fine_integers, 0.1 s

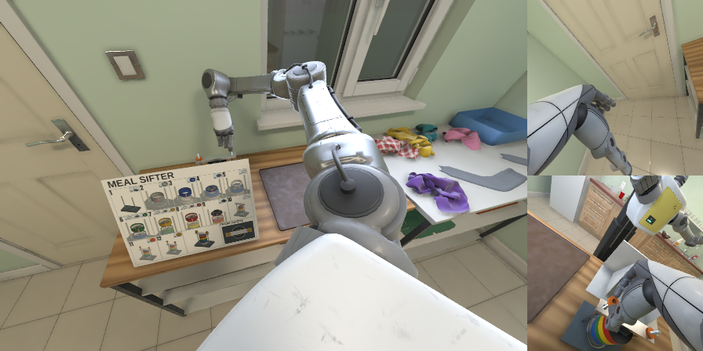R 562 -426 212, 0 0 -100, -78 63 0, 6, tips 17 35 122, 18 67 124, 7 47 74, -11 45 66. L 490 449 372, 0 0 -100, -100 0 0, 104, tips 9 10 133, 25 -112 135, 6 -113 135, -11 -113 131. Base. Head -51 45. Camera 106 -64 627, 44 -55 -71, -78 -62 0
56204,-42573,21213,13491,-28363,-19,603,1706,3459,12200,1819,6709,12375,702,4656,7400,-1066,4465,6605,49034,44865,37168,22198,-22195,-15,10370,877,989,13310,2490,-11246,13484,646,-11256,13531,-1139,-11329,13127,0,0,0,-8982,7865

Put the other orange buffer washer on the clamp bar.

56180,-42554,20834,13494,-28359,-19,0,1708,3780,12119,1894,6457,12235,698,4657,7393,-1064,4468,6597,49021,44876,37168,22202,-22201,-2,10370,877,989,13310,2490,-11247,13485,646,-11256,13531,-1139,-11329,13127,4,12,2,-8954,7862
